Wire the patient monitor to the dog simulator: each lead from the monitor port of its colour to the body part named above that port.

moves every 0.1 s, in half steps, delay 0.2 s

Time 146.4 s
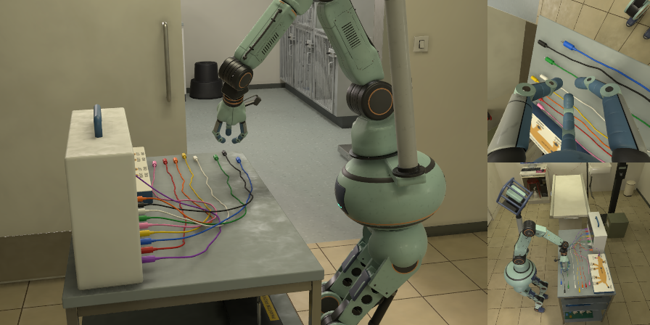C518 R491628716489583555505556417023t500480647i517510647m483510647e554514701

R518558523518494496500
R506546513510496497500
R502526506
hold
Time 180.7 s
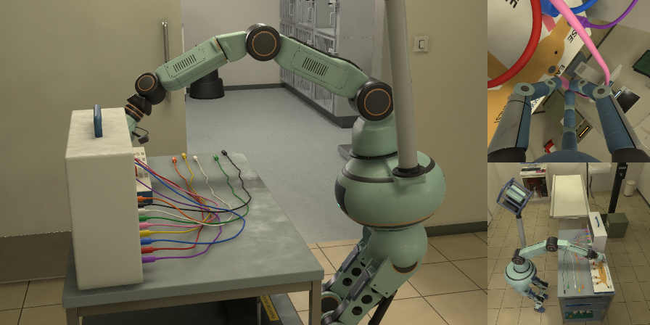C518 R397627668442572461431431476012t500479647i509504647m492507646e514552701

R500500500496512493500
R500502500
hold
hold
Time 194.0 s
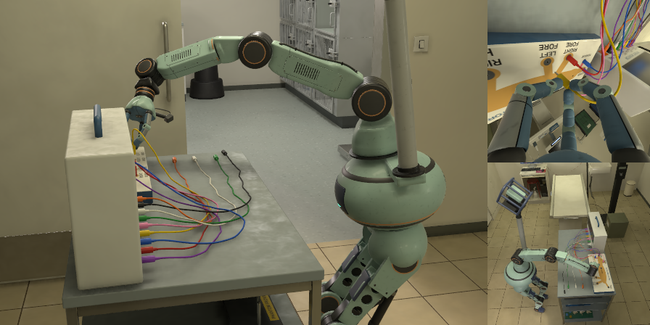C518 R417625693485566427488425435010t500481647i510504647m492504646e510563724

R500506500498502501500
hold
hold
hold
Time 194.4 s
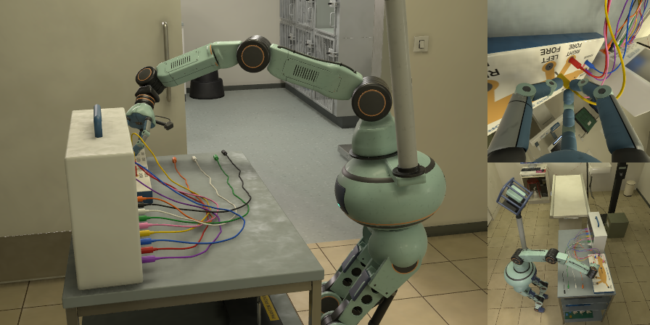C518 R417627693484566426487425436010t500481647i510504647m492504646e509564724

hold
R501510502499502498500
R501520504498504494500
R499520504
R499516503499502498500
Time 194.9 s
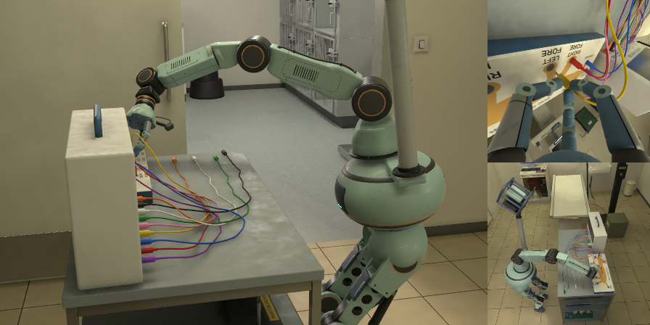C518 R417629693485565426485424436010t500481647i510504647m492504646e509565724

R501514502
R503514501502500499500
R500512500511498501500
R500512500519496500500
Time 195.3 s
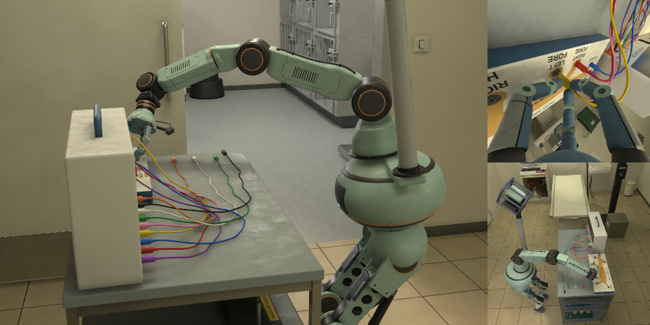C518 R417632694485566426484425436010t500481647i510505647m492505646e509566725

R500516500515496499500
R501520502
R501520502502500499500
R501524502i493496497m507495496
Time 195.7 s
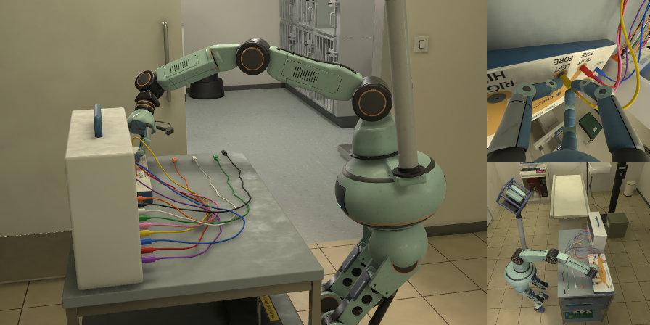C518 R417634694486572432486430430013t500481647i510508647m493508646e508566723

R500526500i493494497m507493496
R498528501
R498522501i493494497m508493496
R501520502
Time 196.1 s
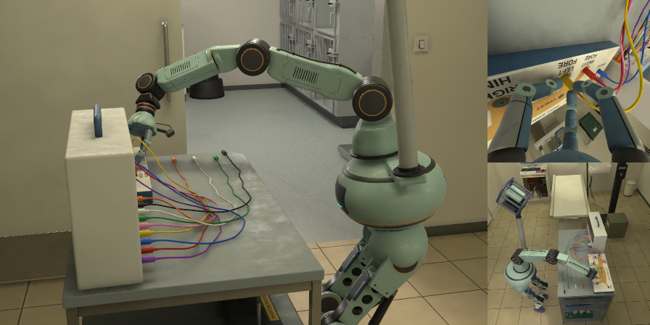C518 R417636695486571432486430430015t500481647i510511647m492511646e508567723

R501520502
R499516503
R499500496
R497486490
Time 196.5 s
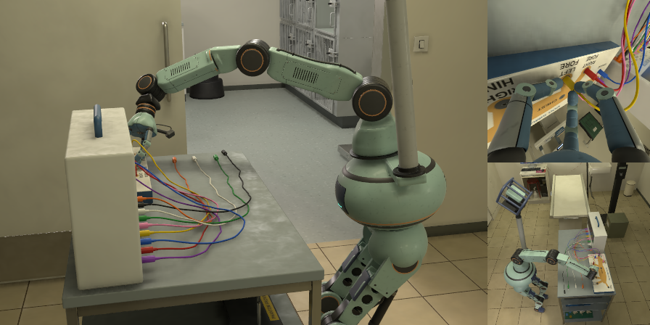C518 R418636695486571431486430430018t500481647i510513648m492513647e508567724

R497488490
R499494496i493499497m507498497
Ri493502498m506502498
Rm505502498
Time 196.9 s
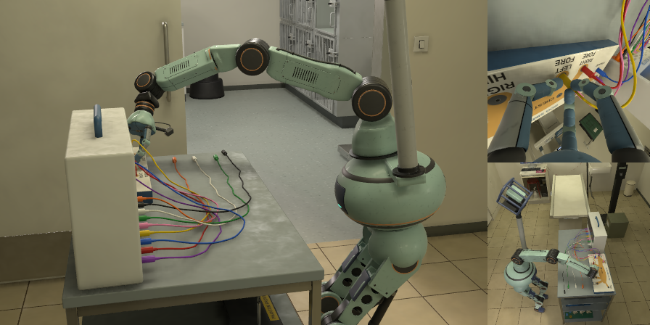C518 R417634694486572432485431429010t500481647i510506647m493505646e508566723

Ri492500498m505501499
Ri490499497m507500498
hold
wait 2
R501486510502500499500i507503498m490504500
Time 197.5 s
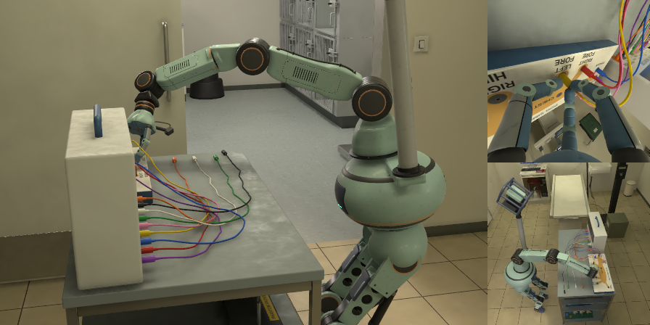C518 R417634694486572432485431429009t500481647i509506648m494505646e509566723

R504470520506498500500i510504498m486506500
R511460526517496501500i513505498m485505500
R518460530527494499500i507503500m493503500
R527464531534492500500i501501501m499500500
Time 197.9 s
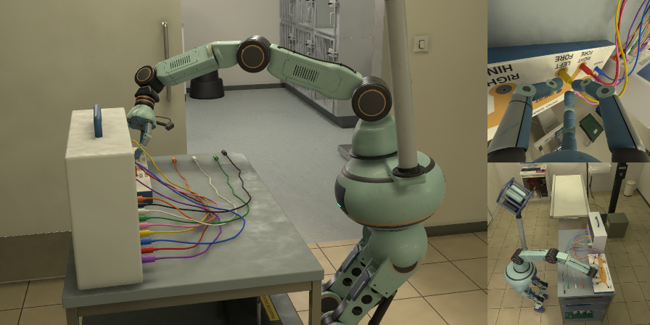C518 R418628698487576437486435425021t500481647i516509646m484510646e510562723

R535470529538492500500
R540480525538492500500
R544486524538492500500
R545490523537492498500
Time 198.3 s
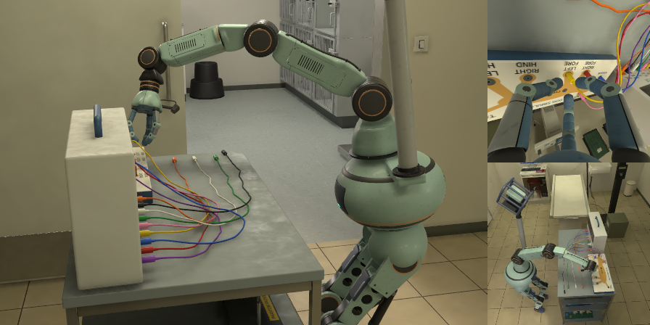C518 R426622705489590458491457410024t500481647i517510647m482510646e516549719

R545492521537492498500
R543496522537492498500
R545500521538494500500
R543504522538494500500
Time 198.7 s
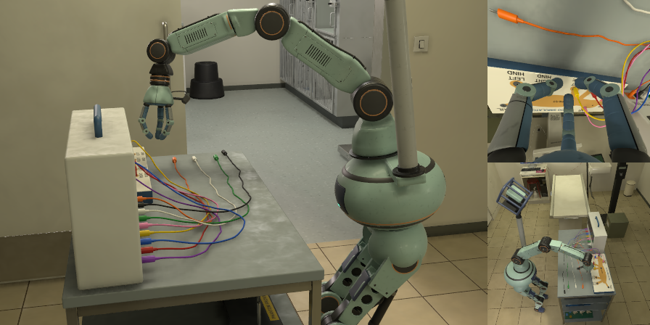C518 R435621710492598484496483401023t500481647i517510647m483510646e524537714

R543506522537492498500
R543512522537492498500
R542516520537492498500
R542520518538492500500
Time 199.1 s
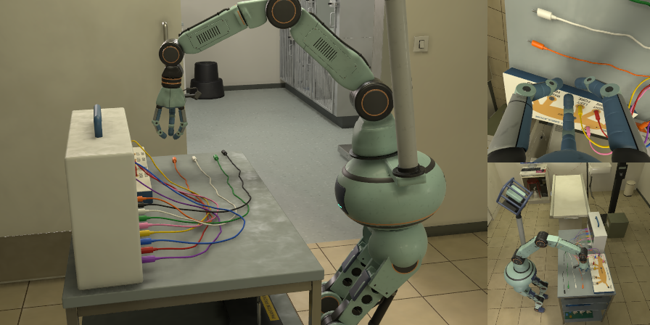C518 R446623717492599514502515401023t500481647i517510647m483510646e531529710

R540524519538492500500
R540524520537492498500
R541528522537494498500
R540532520538494500500
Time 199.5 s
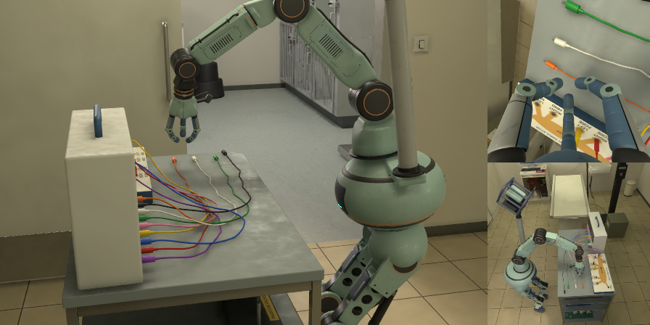C518 R454627721491592537507538408023t500481647i517510647m483510646e534526705

R536536520537492498500
R527544518535492499500
R518548517532494500500
R508544512521496501500
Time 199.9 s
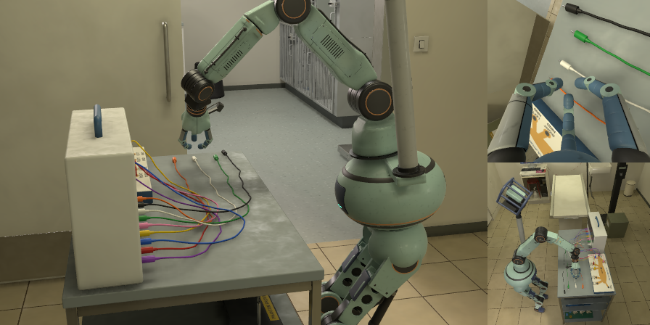C518 R461635726488579560512561422023t500481647i517510647m483510646e532529701

R503536510513498500500
R501520504
hold
hold
